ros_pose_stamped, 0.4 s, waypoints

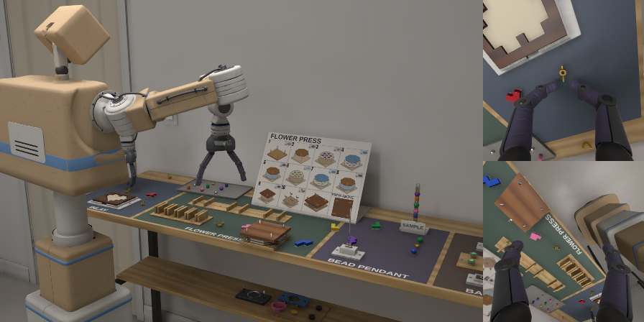R 319 -362 212, 0 0 -100, -84 54 0, 126, tips 0 -75 146, 0 74 147. L 462 279 42, 0 0 -100, 21 98 0, 18, tips 0 18 146, 0 -17 146. Base. Camera -870 -1413 692, 75 61 -26, 63 -78 -1
right_pose: {position: {x: 0.3194, y: -0.3616, z: 0.2118}, orientation: {x: -0.481, y: 0.877, z: 0.002, w: 0.001}}
right_gripper: {position: 0.1261}
right_thumb: {thumb_x: 0.0000, thumb_y: -0.0746, thumb_z: 0.1461}
right_index: {index_x: 0.0000, index_y: 0.0739, index_z: 0.1467}
left_pose: {position: {x: 0.4620, y: 0.2795, z: 0.0420}, orientation: {x: -0.106, y: -0.994, z: 0.001, w: 0.002}}
left_gripper: {position: 0.0177}
left_thumb: {thumb_x: 0.0000, thumb_y: 0.0177, thumb_z: 0.1460}
left_index: {index_x: 0.0000, index_y: -0.0166, index_z: 0.1465}
base: {forward: 0.0000, left: 0.0000, turn_left: 0.000}

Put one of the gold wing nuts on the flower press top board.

right_pose: {position: {x: 0.3194, y: -0.3616, z: 0.2118}, orientation: {x: -0.481, y: 0.877, z: 0.003, w: 0.001}}
right_thumb: {thumb_x: 0.0000, thumb_y: -0.0745, thumb_z: 0.1461}
right_index: {index_x: 0.0000, index_y: 0.0733, index_z: 0.1468}
left_pose: {position: {x: 0.4622, y: 0.2795, z: 0.0197}, orientation: {x: -0.086, y: -0.996, z: 0.001, w: 0.002}}
left_gripper: {position: 0.0182}
left_thumb: {thumb_x: 0.0000, thumb_y: 0.0179, thumb_z: 0.1460}
left_index: {index_x: 0.0000, index_y: -0.0170, index_z: 0.1464}
